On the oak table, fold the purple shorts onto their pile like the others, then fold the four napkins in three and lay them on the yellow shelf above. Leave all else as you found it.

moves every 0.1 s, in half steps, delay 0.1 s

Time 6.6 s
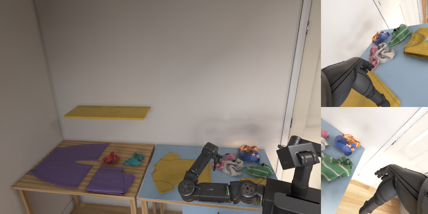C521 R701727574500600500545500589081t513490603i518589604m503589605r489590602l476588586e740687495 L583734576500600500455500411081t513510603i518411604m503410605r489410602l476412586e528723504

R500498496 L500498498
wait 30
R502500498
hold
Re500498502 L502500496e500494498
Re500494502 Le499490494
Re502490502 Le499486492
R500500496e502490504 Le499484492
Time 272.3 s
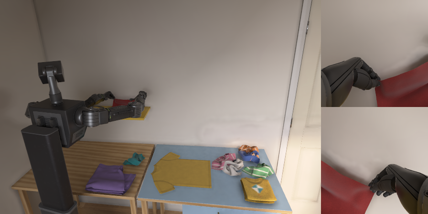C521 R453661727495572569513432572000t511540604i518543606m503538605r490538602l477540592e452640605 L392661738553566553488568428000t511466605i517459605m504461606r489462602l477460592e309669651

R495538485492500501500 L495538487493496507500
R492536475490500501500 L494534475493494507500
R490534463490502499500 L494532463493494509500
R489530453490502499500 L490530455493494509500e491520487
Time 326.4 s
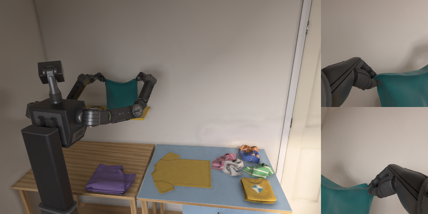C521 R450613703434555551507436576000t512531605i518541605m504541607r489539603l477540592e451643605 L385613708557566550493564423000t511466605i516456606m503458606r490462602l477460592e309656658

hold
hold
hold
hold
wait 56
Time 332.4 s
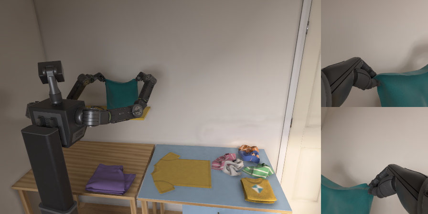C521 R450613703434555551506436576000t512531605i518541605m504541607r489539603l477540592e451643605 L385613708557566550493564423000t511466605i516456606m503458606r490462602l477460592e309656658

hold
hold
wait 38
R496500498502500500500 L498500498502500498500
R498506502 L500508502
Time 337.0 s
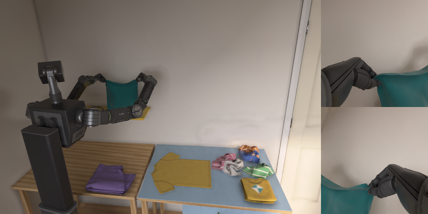C521 R450615704433553552506434575000t512531605i518541605m504541607r489539603l477540592e450644606 L385615709558564551494566425000t511466605i516456606m503458606r490462602l477460592e308659657

R495548469502504500500 L492550479502504500500
R492548457500506500500 L491548469502504500500
R489546451 L489546465500506500500
R489544451500504500500 L490544463500506498500e472534481
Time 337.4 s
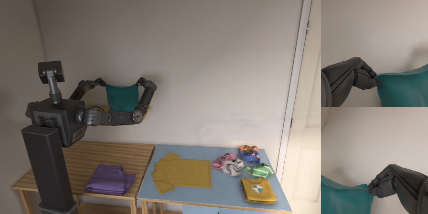C521 R450623701434552554508433574000t512531605i518541605m504541607r489539603l477540592e451654601 L385623708559563551493567426000t511466605i516456606m503458606r490462602l477460592e304666654

R487544450 L490544463500506498500
R487542450500504500500 L490544461500506498500
R487542448 L490542459498508498500
R489540449500504500500 L490542457498508498500
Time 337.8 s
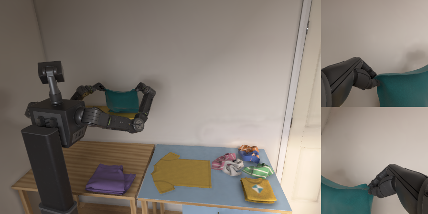C521 R449632692436552556510433574000t512531605i518541605m504541607r489539603l477540592e452664592 L383632701561562549491568427000t511466605i516456606m503458606r490462602l477460592e299672650

R489540447 L490540457498506498500
R489538447500502500500 L490540457500506498500
R487538448 L490538457500506496500
R489536451500502500500 L490538459498506496500
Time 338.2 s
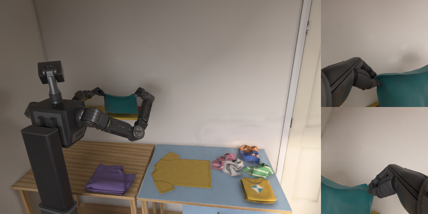C521 R447639683437552558512433573000t512531605i518541605m504541607r489539603l477540592e453673582 L382639693564561547489567427000t511466605i516456606m503458606r490462602l477460592e295679645

R488532455 L490534461498506496500
R490524463 L491526467
R492518475 L494518477
R497510494 L496510496
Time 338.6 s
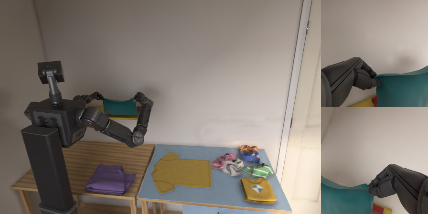C521 R446645675438552559513433573000t512531605i518541605m504541607r489539603l477540592e452678573 L381645687567560544488567427000t511466605i516456606m503458606r490462602l477460592e291684639

R501506512 L501504514500500502500
R503506532 L505504533500498504500e503486514
R505508547498500500500 L507508547500496504500e506482519
R507512555 L507512553499494506500
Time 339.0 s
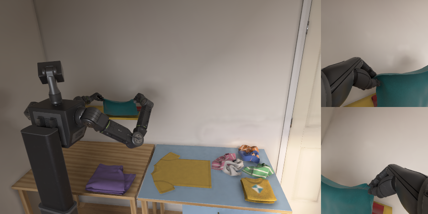C521 R446647676438552558513433573000t512531605i518541605m504541607r489539603l477540592e452678574 L381647688566560544487567427000t511466605i516456606m503458606r490462602l477460592e291684639

R507514555 L507516555499494506500
R507518553498502500500 L507518553499494506500
R507522551496502500500 L507522549497494506500
R507528549 L507526547497496506500
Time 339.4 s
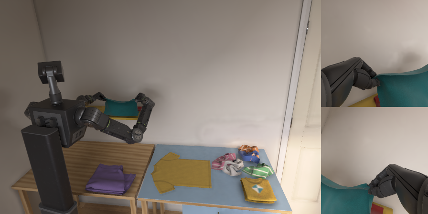C521 R448650687438553558513434574000t512531605i518541605m504541607r489539603l477540592e450676582 L383650698563563546487566426000t511466605i516456606m503458606r490462602l477460592e293681642

R505532547496500502500 L508532545497496508500
R504538545494500501500 L508538545495496508500
R504540541 L506540541495494506500
R503534530494502499500 L503534530496496504500
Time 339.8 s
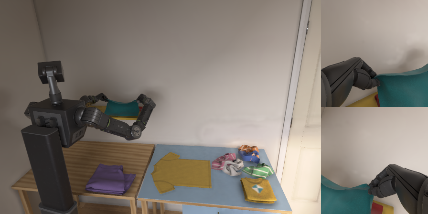C521 R449655694437554556513436576000t512531605i518541605m504541607r489539603l477540592e447673590 L385655706559566546487564425000t511466605i516456606m503457606r490462602l477460592e295680643

R502526520 L502526518498496504500
L499514508
hold
R498500498
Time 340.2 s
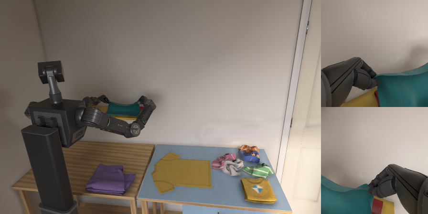C521 R450661700437555555513438577000t512531605i518541605m504541607r489539603l477540592e445672594 L386661712556569546487562423000t511466605i516456606m503457606r490462602l477460592e297680643

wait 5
L498498498
hold
hold
hold
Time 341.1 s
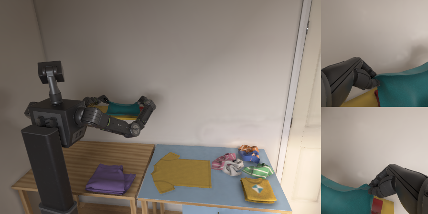C521 R450661700437555555513438577000t512531605i518541605m504541607r489539603l477540592e445672594 L386661712556569546487562423000t511466605i516456606m503457606r490462602l477460592e297680643

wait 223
R500504500498500500500 L498504500498500502500
R502510502494500501500 L498510502494500503500
R502522504490500501500 L498520504491498505500
R500530502488500501500 L498530502489496507500
R497534494486502501500 L497534494487496509500
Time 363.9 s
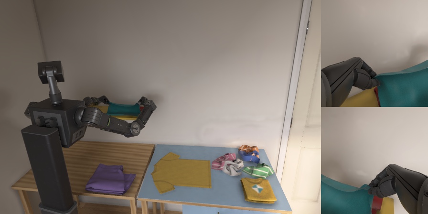C521 R450664701437557553514442580000t512531605i518541605m504541607r489539603l477540592e445671594 L386664712554572544486559420000t511466605i516456606m503457606r490462602l477460592e297680644

R496534481484502500500 L494534481485496509500e500500500
R493530467484504498500 L493530467485496509500
R490526457484504496500 L490528459487496507500
R489524453486502497500 L490526455487498507500
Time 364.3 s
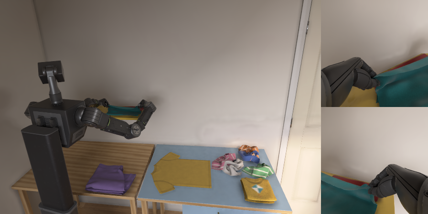C521 R450670698438562548515449585000t512531605i518541605m504541607r489539603l477540592e446672592 L385670709549578538485551415000t511466605i516456606m503457606r490462602l477460592e297681643

R490522455488500499500 L490522455489498507500
R490520457490500499500 L492518457489498507500
R490516461490500499500e514510463 L492516461491498507500
R491510467e513506469 L493510467
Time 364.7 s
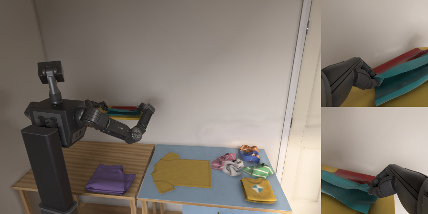C521 R449674690439566544515455588000t512531605i518541605m504541607r489539603l477540592e448676584 L383674701546582534485545412000t511466605i516456606m503457606r490462602l477460592e296683640

R492506475496500502500 L495506473496500504500
R496502483
hold
L496500498
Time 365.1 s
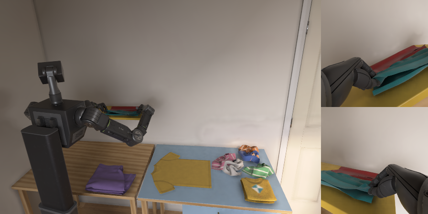C521 R448676686439567543516458589000t512531605i518541605m504541607r489539603l477540592e450677579 L383676697544584532484542411000t511466605i516456606m503457606r490462602l477460592e296685639

hold
hold
hold
R497490506504498498500 L499492506504500498500
R500482516508498499500 L501484514509500495500
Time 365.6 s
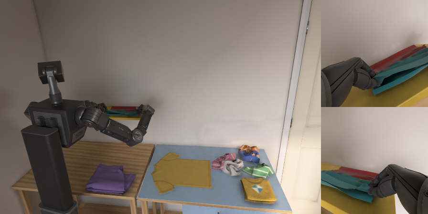C521 R448676686439567543516458589000t512531605i518541605m504541607r489539603l477540592e450677578 L383676697544584532484542411000t511466605i516456606m503457606r490462602l477460592e296685639

R503468530514498499500 L503468530515502491500
R504456543520498500500 L504456541519504490500
R505446551520498500500 L505448551519504490500
R507442555520498500500 L505442553517504490500e505472527
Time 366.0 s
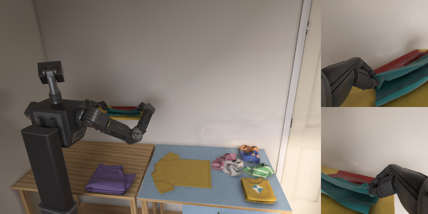C521 R449672690439565545514453587000t512531605i518541605m504541607r489539603l477540592e449676584 L384672701546581536485548413000t511466605i516456606m503457606r490462602l477460592e296683641

R507440553518498500500 L507442555515504489500e509468531
R507442549514500499500 L505442551513504491500e511468529
R504452539510500501500 L504452541511502493500e512474523
R503466528506500501500 L503466526
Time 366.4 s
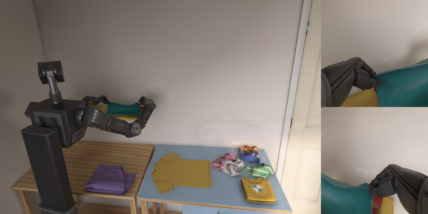C521 R450661701438558552513442580000t512531605i518541605m504541607r489539603l477540592e447670594 L385661712552573543486558420000t511466605i516456606m503457606r490462602l477460592e298678645

R500488516 L500488516
R499508508500502498500 L499508508
R500528504496502500500 L499528506498500500500
R500542504494502499500 L500544504496498502500
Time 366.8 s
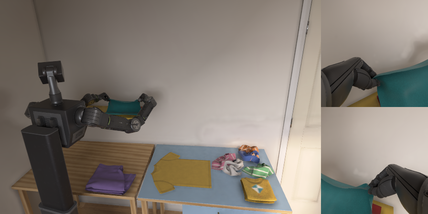C521 R451658705437557553513440579000t512531605i518541605m504541607r489539603l477540592e446666599 L386658717554571545486560421000t511466605i516456606m503457606r490462602l477460592e299676647

R498548502492502499500 L500548502492498503500
R496548496490502499500 L498548496489498505500
R496544480486502499500 L494544481487498507500
R493538465484502498500 L491538465487498507500
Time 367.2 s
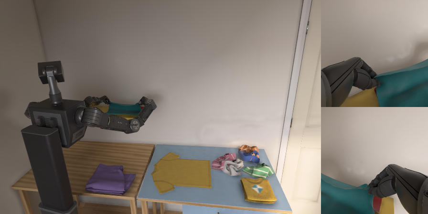C521 R451665706438559552514443581000t512531605i518541605m504541607r489539603l477540592e444667599 L386665717552573543486557419000t511466605i516456606m503457606r490462602l477460592e299678645

R491532453484502498500 L491532453487496509500
R487528448486502501500 L491528447487496509500
R489524447486502501500 L491524449487498509500e493510489
R489522451488500501500 L491522451487498507500e493508491
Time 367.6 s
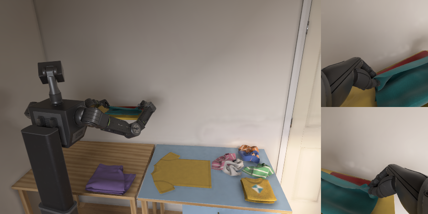C521 R450672701439564547515451586000t512531605i518541605m504541607r489539603l477540592e446672592 L385672712548579538486550415000t511466605i516456606m503457606r490462602l477460592e298681643

R490516459490500499500 L492516461491498505500
R491510469 L493512471493498505500
R494504481496500500500 L496506483
L497500492
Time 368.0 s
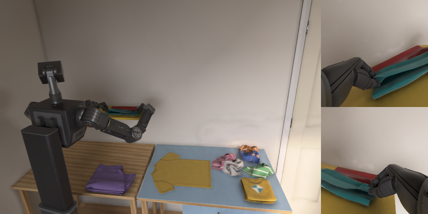C521 R449676693440567543515457589000t512531605i518541605m504541607r489539603l477540592e449676584 L384676704545583534485544411000t511466605i516456606m503457606r490462602l477460592e297683641

hold
hold
hold
Rt502517494i499493497m500495496r500502500l500502500 L496498498t503484494i501509497m500504498r500498500l499498500
R498498496t501505497i500504500m499505498r500507500l498509501 Lt502497498i502498500m500495499r500493500l498491501
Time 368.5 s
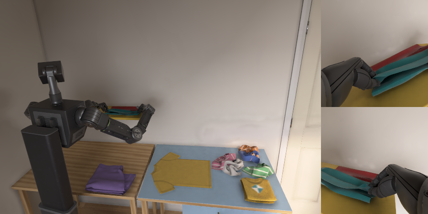C521 R449677691440568542516458589000t512531605i518541605m504541607r489539603l477540592e449676584 L384677702543584533485543411000t511466605i516456606m503457606r490462602l477460592e297683641

Rt501491499i500518502m500515499r498519500l499521501 L496500496t501512499i502487500m500483500r499480501l498481501
R500498496t501486499i500519501m500518500r500519500l500521500 L496498496t501517499i501483500m500481500r499479500l500481500
R498498496t500485500i499519499m501513499r501512500l502514499 L494498495t500517500i500484499m500487500r500485500l501488499
R503498494t500492500i499509497m500508499r501508500l501506499 L490498497t500509500i500491499m500495499r501493499l501493499
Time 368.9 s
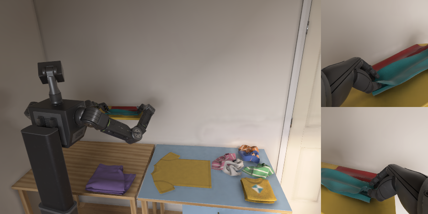C521 R449677691440568542515458589010t513528604i518549607m503551606r488551603l475554593e449676583 L383677702544584533485543411010t513471604i518450607m503447606r489448603l474447593e297683641

R521496486500498500500l501502500 L470496497l502496499
R542492478i500501500 L450492495
R547482472502500500500 L443484490
R537472470502502498500 L449474485502500498500
